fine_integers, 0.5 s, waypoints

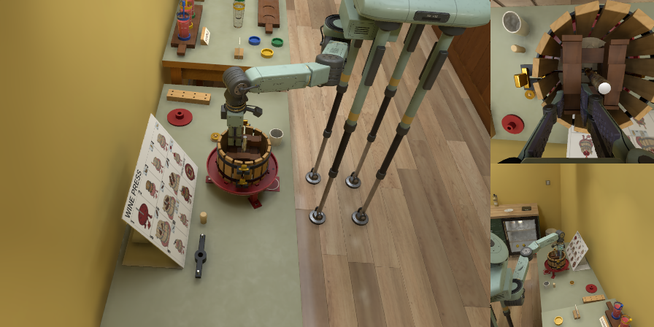R 617 500 199, -3 -6 -100, 0 100 -6, 25. Base. Camera 615 1498 1180, -3 -67 -74, -100 -3 6
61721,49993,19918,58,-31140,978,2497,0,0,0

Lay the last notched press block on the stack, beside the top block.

61751,49710,19547,-25,-31148,982,0,0,9,0
